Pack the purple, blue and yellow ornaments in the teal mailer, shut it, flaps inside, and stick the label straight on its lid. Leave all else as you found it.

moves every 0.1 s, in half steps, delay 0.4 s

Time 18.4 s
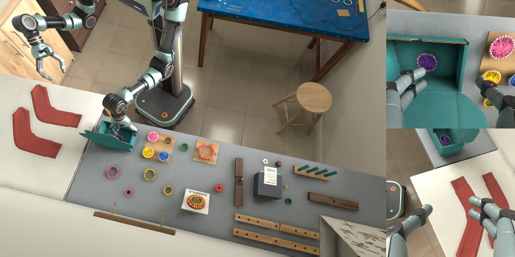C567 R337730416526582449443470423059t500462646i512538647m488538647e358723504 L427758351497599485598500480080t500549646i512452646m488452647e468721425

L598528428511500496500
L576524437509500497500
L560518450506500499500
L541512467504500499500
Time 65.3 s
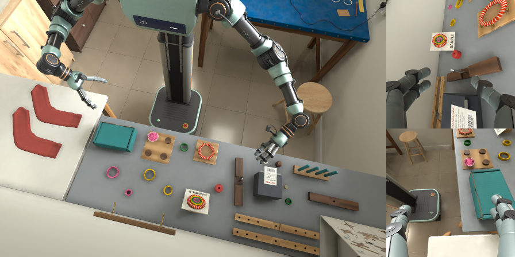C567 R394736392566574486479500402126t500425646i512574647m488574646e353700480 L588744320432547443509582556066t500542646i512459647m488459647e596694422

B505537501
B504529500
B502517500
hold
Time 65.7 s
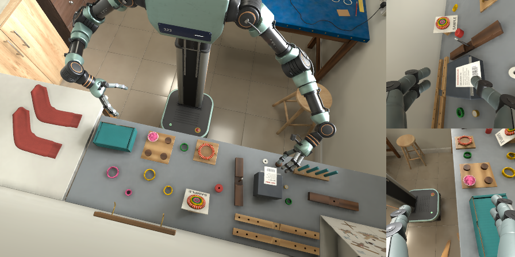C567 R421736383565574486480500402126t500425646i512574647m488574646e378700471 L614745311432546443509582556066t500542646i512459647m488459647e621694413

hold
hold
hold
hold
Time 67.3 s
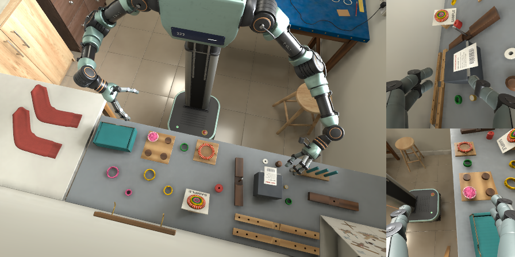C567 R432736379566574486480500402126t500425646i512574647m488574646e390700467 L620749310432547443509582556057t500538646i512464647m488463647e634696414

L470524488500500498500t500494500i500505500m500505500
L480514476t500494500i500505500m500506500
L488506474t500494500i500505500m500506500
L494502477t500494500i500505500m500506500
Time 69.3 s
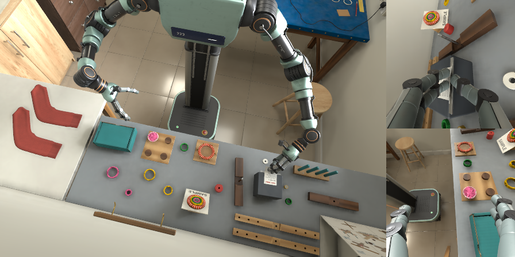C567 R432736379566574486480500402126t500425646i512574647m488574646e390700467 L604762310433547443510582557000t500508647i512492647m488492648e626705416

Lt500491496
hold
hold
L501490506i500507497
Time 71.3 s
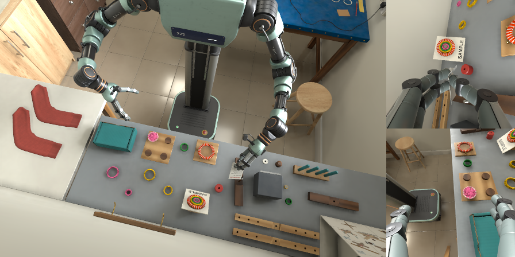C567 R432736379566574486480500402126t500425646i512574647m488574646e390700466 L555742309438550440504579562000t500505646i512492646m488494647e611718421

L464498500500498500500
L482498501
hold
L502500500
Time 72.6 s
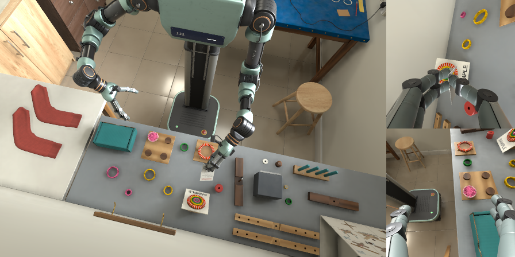C567 R431736380565574486479500402126t500425646i512574647m488574646e388700468 L524741307441552439502577564000t500505645i512492647m488494647e574729418

B488441487
B486435486
B486433485
B485430485
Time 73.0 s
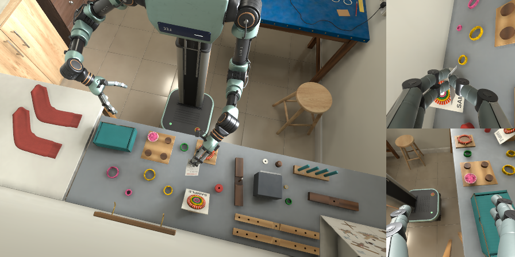C567 R413736389565574485477500403126t500425646i512574647m488574646e373699477 L505741313439552440503577564000t500505645i512492647m488494647e558729423

B485431485
B486433485
B487434485
Lt500495498i500506497 B487437486
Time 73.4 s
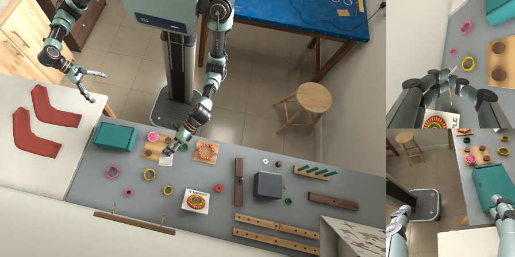C567 R385736403564574482473500404126t500425646i512574647m488574646e349699494 L473741324437553443506577564000t500505645i512492647m488494647e531729432

B488443488
B489448489
B491455490
B493464492
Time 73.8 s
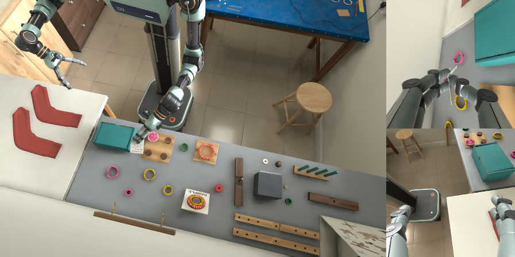C567 R355736421564574479469500405126t500425646i512574647m488574646e323699513 L440740338435553445509577563000t500505645i512492647m488494647e503729443

B495473494
B496482496
B498492498
hold
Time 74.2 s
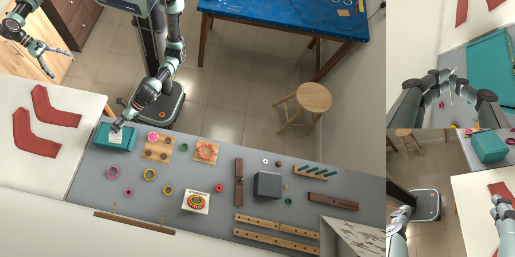C567 R332736436563574477466500406126t500425646i512574647m488574646e304700528 L414740350433553447511577563000t500505645i512492646m488494647e481729453

hold
hold
hold
hold
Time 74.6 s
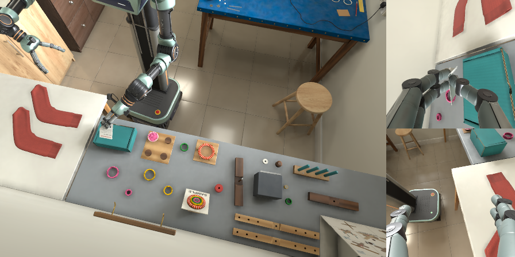C567 R324736441563574476464500407126t500425646i512574647m488574646e298700534 L405741354433553448512577563000t500505645i512492646m488494647e473729456

hold
hold
hold
L506510501
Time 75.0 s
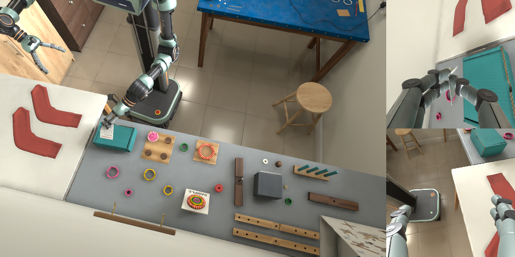C567 R325736441563574476464500407126t500425646i512574647m488574646e297700534 L406741354432553448512577563000t500505645i512492646m488494647e473729456

L508522501500498500500
L509536504
L509544504500496502500
L508548503
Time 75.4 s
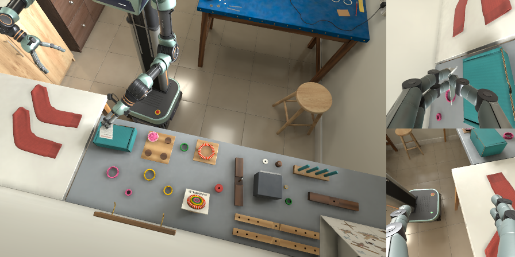C567 R325736441563574476464500407126t500425646i512574647m488574646e297699534 L406741354432553448512577563000t500505645i512492646m488494647e473729456

L504548503502498500500
L502534500511500498500
L502524500521500496500
L502516502536500494500
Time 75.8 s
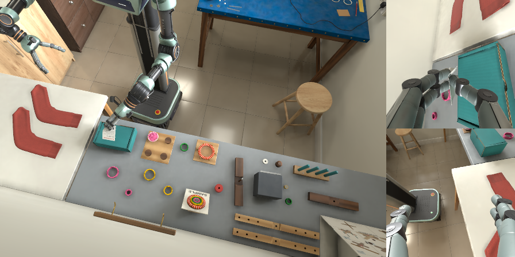C567 R325736441563574476464500407126t500425646i512574647m488574646e297700534 L407746355433553448511577563000t500505645i512492646m488494647e474730459

L503516505548500492500
L504516501552500491500
L502518498552500491500
L498522498548500492500
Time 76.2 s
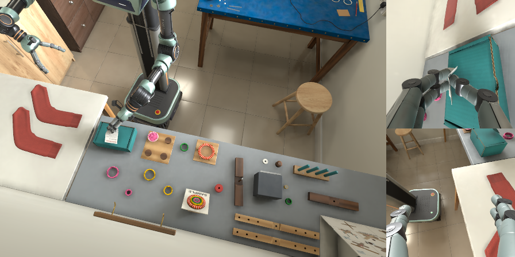C567 R325736441563574476464500407126t500425646i512574647m488574646e297700534 L407756355434557451511572569000t500505645i512492646m488494647e473729458

L496524497540500493500
L498518500527500495500
L500508500521500496500i500505498
L502506498523500496500t500493497i500506498
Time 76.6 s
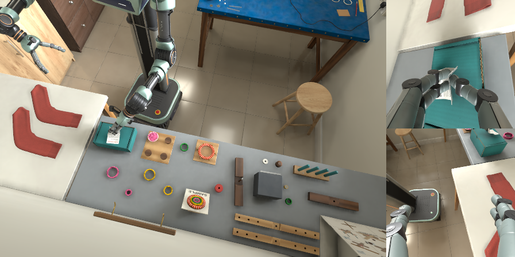C567 R325736441563574476464500407126t500425646i512574647m488574646e297700534 L407761355438574475514542590000t500505645i512492646m488494647e470726445

L503506496531500495500t500492496i500506497
L501506496538500495500t500491496i500507497m500506499
L501504496538500493500
L502504500525500494500m500505499
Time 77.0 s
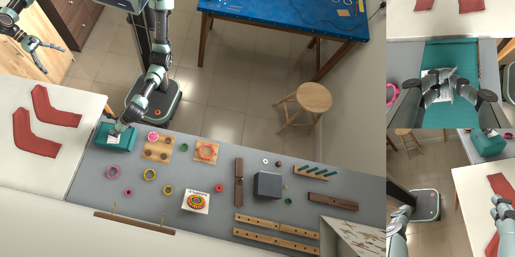C567 R325736441563574476464500407126t500425646i512574647m488574646e297699534 L407764355440580491515522596000t500506646i512492646m488494646e466721435

Lt500490495
hold
hold
hold
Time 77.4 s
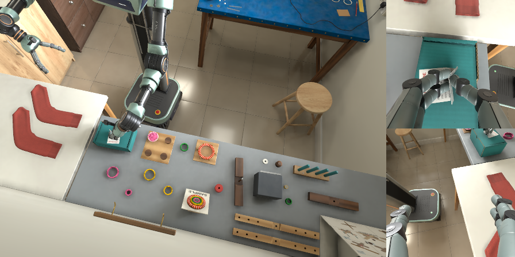C567 R325736441563574476464500407126t500425646i512574647m488574646e297700534 L406764354444582512515496599000t500506646i512493646m488495646e461712423

hold
L503506505483500503500
L504506509466500506500
L506504511458500509500m500502500
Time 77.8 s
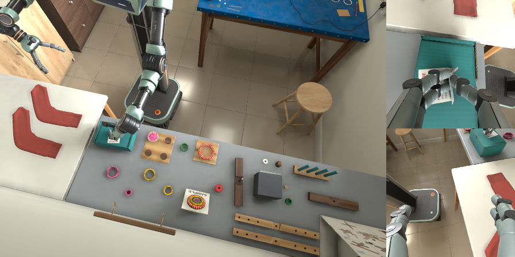C567 R325736441563574476464500407126t500425646i512574647m488574646e297699534 L406764354445582516515492598000t500506646i512493646m488495646e461711421

L506500511456500508500
L507494507462500507500
L505486505473500505500
L506482503479500504500t500492496i500506497
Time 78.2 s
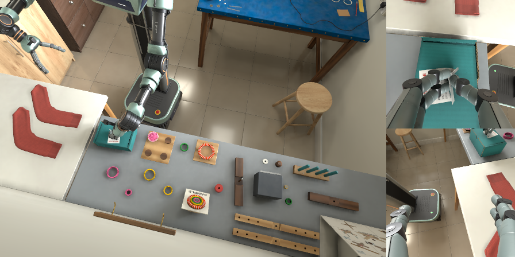C567 R325736441563574476464500407126t500425646i512574647m488574646e297699534 L406764354443582506516503599000t500506646i512493646m488496646e463716427

L503484505481500505500t500494497i500505497m500503499
hold
L502494502496500501500
Li500506498
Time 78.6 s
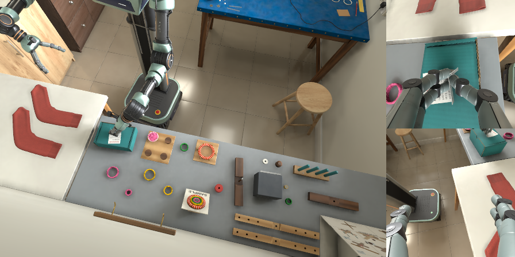C567 R325736441563574476464500407126t500425646i512574647m488574646e297699534 L407763355440579486515529595000t500505645i512493646m488494647e468723439

hold
L502500502
hold
L504500503
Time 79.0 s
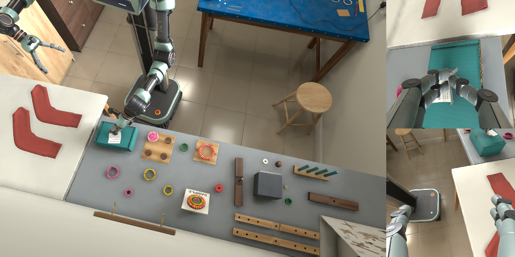C567 R325736441563574476464500407126t500425646i512574647m488574646e297699534 L407761356439576479515537592000t500505645i512492646m488494647e469725443

hold
hold
hold
L501486496491500503500
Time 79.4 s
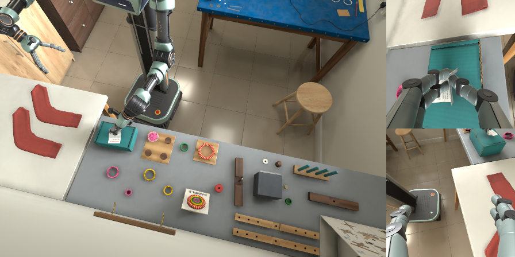C567 R325736441563574476464500407126t500425646i512574647m488574646e297699534 L407761356439576479515537592000t500505645i512492646m488494647e469725443

L500474490483500503500
L499470486481500503500
L499470484481502503500
L497468483483502505500
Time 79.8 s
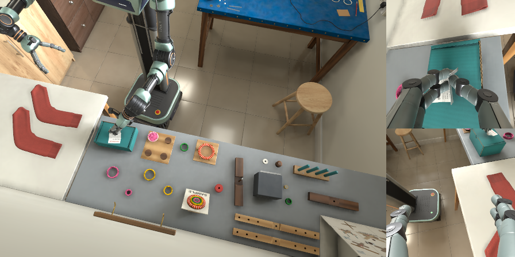C567 R325736441563574476464500407126t500425646i512574647m488574646e297699534 L407761356439576479515537592000t500505645i512492646m488494647e469725443

L499468484485500503500
L499470486487498502500
L500470488489500502500
L499474492491500503500
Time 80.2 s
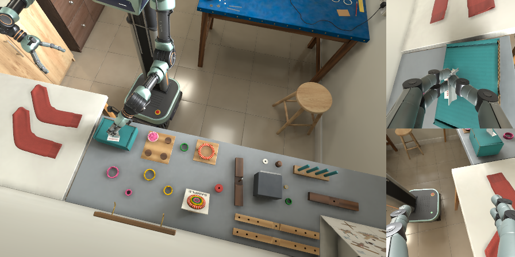C567 R325736441563574476464500407126t500425646i512574647m488574646e297699534 L407757353438573471514547587000t500505645i512493646m488494647e470725444

L501480494493500503500
hold
Lt500493497i500506497m500505498
Lt500492497m500506498
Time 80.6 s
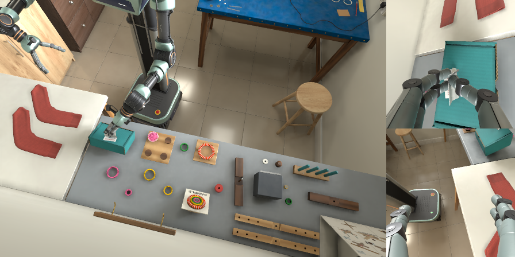C567 R325736441563574476464500407126t500425646i512574647m488574646e297699534 L406750349436568464513556581000t500505645i512493646m488494647e470725444

hold
Lm500507497
Li500507497
hold
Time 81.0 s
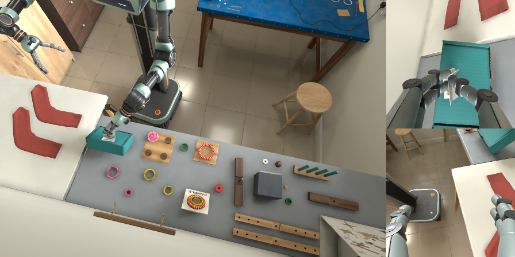C567 R325736441563574476464500407126t500425646i512574647m488574646e297699534 L406747348435566462513559580000t500505645i512493646m488494647e470725444

hold
hold
hold
hold
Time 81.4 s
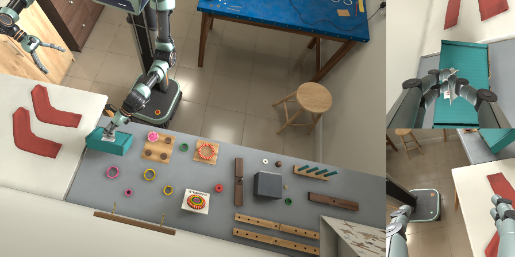C567 R325736441563574476464500407126t500425646i512574647m488574646e297699534 L406747348435566462513559580000t500505645i512493646m488494647e470725444

hold
hold
hold
hold
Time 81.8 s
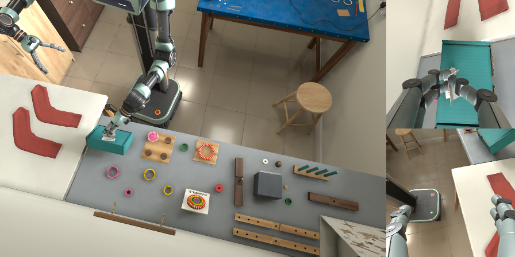C567 R325736441563574476464500407126t500425646i512574647m488574646e297699534 L406747348435566462513559580000t500505645i512493646m488494647e470725444

hold
hold
hold
L505496507
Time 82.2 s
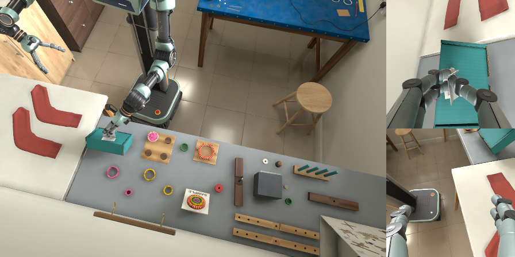C567 R325736441563574476464500407126t500425646i512574647m488574646e297699534 L406747348435566462513559580000t500505645i512493646m488494647e470725444

L506496511500500498500
L509498520
L512498526
L515498529
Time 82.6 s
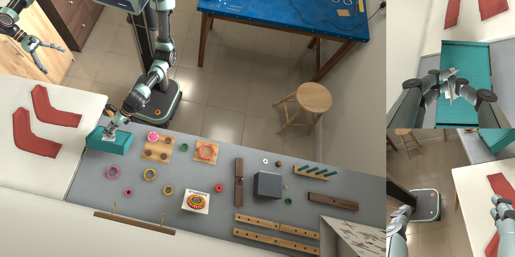C567 R325736441563574476464500407126t500425646i512574647m488574646e297699534 L406747348435566462513559580000t500505645i512493646m488494647e470725444

L515500531
L513502531
L511502528
L510504522
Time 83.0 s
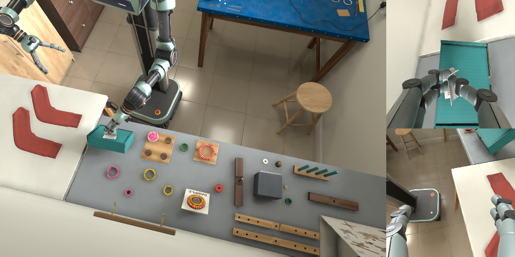C567 R325736441563574476464500407126t500425646i512574647m488574646e297699534 L407747351436567462513559580000t500505645i512493646m488494647e472726447

L508506514
L505512505502500500500
L502514498504500501500
L499516492504500501500
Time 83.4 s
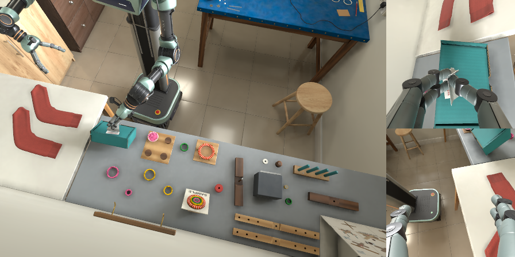C567 R325736441563574476464500407126t500425646i512574647m488574646e297699534 L410748358436567462513559580000t500505645i512493646m488494647e475728452

L498516489504500499500
L498516489504500499500
L498516487504500499500
L498516487504500499500
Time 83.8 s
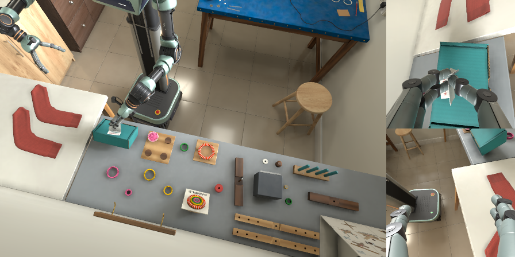C567 R325736441563574476464500407126t500425646i512574647m488574646e297700534 L411750359436567463513558581000t500505645i512493646m488494647e476728453

L498514489504500501500t500495498i500504499m500505498
L499512494504500501500
L499512496504500499500i500504498
L498512500506500499500
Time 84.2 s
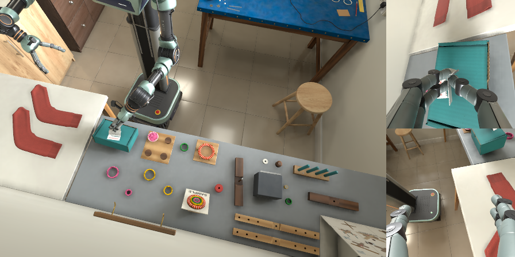C567 R325736441563574476464500407126t500425646i512574647m488574646e297700534 L410754356436569465514555582000t500505645i512493646m488494647e474727450

L500510502508500499500
L501506504508500499500
L501504504506500499500
hold
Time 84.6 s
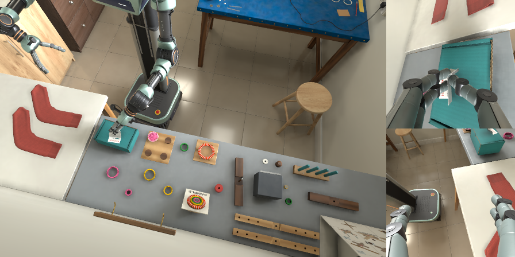C567 R325736441563574476464500407126t500425646i512574647m488574646e297699534 L409758354437570467514552584000t500505646i512493647m488493647e473727448

L502500502
hold
hold
R515502482496500497500t500509500i500492500m500490501
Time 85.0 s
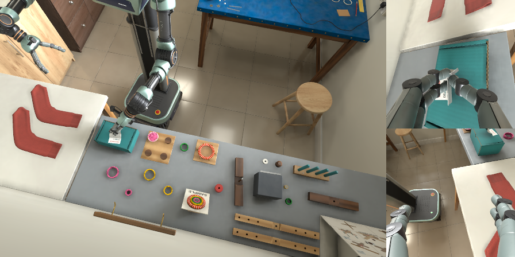C567 R325736441563574476464500407126t500425646i512574647m488574646e297699534 L409759355437572471514548587000t500505646i512492646m488494647e472726446

R531508461495500495500t500512500i500488500m500487501
R548512437491500492500t500511499i500489499m500488500
R556512427489500492500t500508499i500489499m500489499
R561514422489500492500t500507500i500489500m500489500
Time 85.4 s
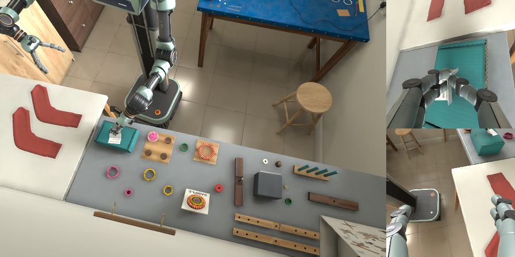C567 R325736441563574476464500407126t500425646i512574647m488574646e297699534 L409760355437572471514547587000t500505646i512492646m488494647e472726446

R559514421489502492500t500506500i500487500m500488500 L502498500
R559514423487502492500t500506500i500487500m500488500
R559516421488502490500t500507500i500488500m500488500
R559516423488502490500t500508500i500488500m500488500
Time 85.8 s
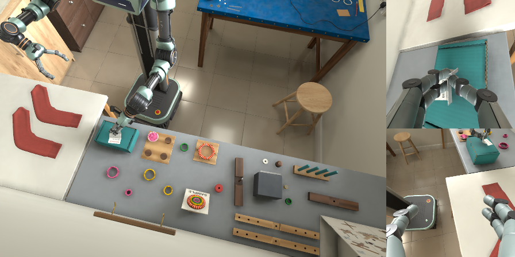C567 R333739429567569472464497407104t500438645i512560646m488559647e311715522 L408760355437573471515547587000t500505646i512492646m488494647e471726446

R559516421487502492500t500509500i500488500m500488500
R559514421487502492500t500509500i500489500m500489500
R557514423487502492500t500509500i500495500m500495500
R557516423487502492500t500509500i500496500m500496500
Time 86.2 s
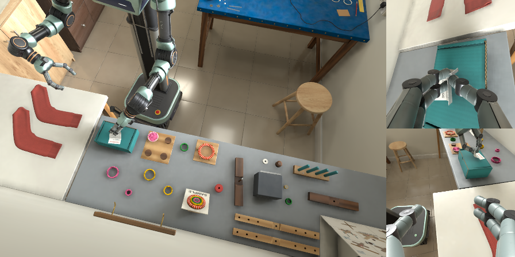C567 R346742412571562466463492407081t500446646i512544646m488544647e329725505 L409760355437572471514547587000t500505646i512492646m488494647e471726446

R557516423487502492500t500511500
R559514421487502492500t500501500i500497500m500497500
R556514425489502492500t500504499i500495499m500495499
R557516423489504492500t500501500i500499500m500499500
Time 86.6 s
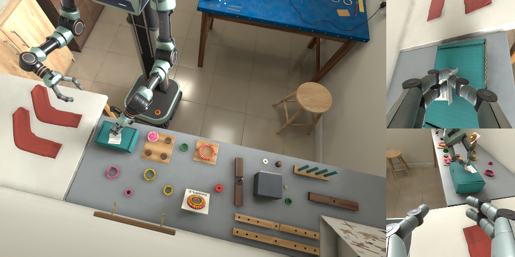C567 R358746395575553461462486409058t500457646i512532646m488532647e342726492 L409760355437572471514547587000t500505646i512492646m488494647e471726446

R559516423491504494500t500506500i500498500m500498500
R557520431494502497500t500503500i500502500m500502500
R555524443i500499500m500499500
R547532462t500501500i500502500m500502500
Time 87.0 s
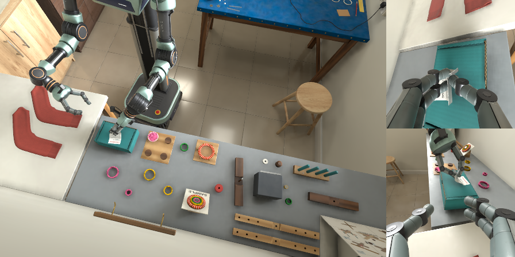C567 R371749378578544456460481410048t500464646i512529646m488529647e351722479 L409760355437572471514547587000t500505646i512492646m488494647e471726446

R540534483
R534532494
R525524496
R516516499
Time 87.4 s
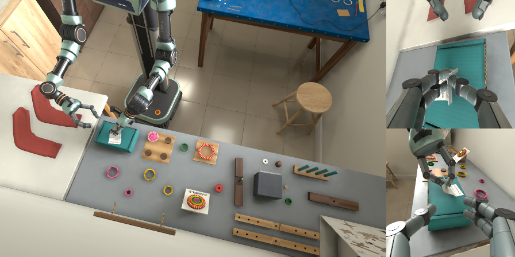C567 R383754363579540454459479411043t500468645i512529646m488529647e355715466 L409760355437572471514547587000t500505646i512492646m488494647e472726446

R510510500
R506502501
R502498502
hold
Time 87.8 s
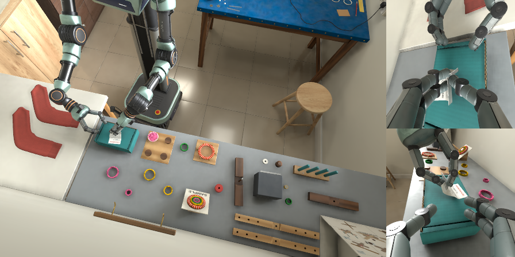C567 R390761360579540453459479411044t500469645i512530646m488530647e357711461 L409760355437572471514547587000t500505646i512492646m488494647e472726446

hold
hold
Li500506497
hold
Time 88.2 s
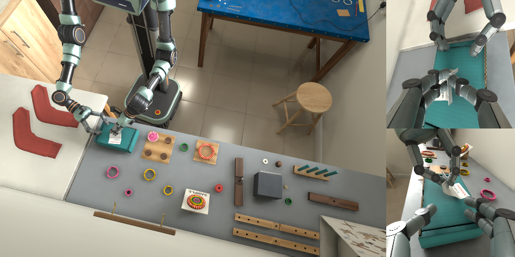C567 R392762359579540453458479412044t500469645i512530646m488530647e357710460 L409760355437572471514547587000t500505646i512492646m488494647e472726446

R499496504
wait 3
R500500502
R500504502
R499506504
R499506504
R499506504
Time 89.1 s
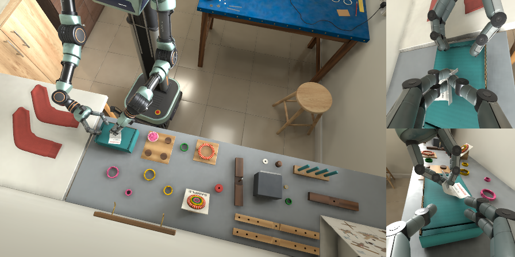C567 R392762359579540453458479412044t500469645i512530646m488530647e357710460 L409760355437572471514547587000t500505646i512492646m488494647e472726446

R499506504
R499504504
R500504502
hold
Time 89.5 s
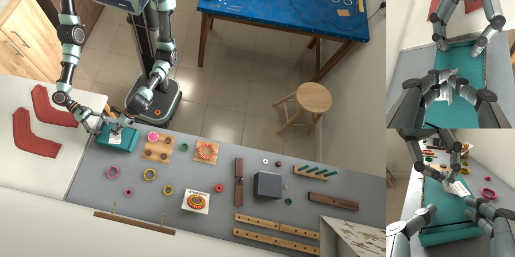C567 R392764359579540453458479412044t500469645i512530646m488530647e356709459 L409760355437572471514547587000t500505646i512492646m488494647e472726446

R499496504
hold
hold
hold
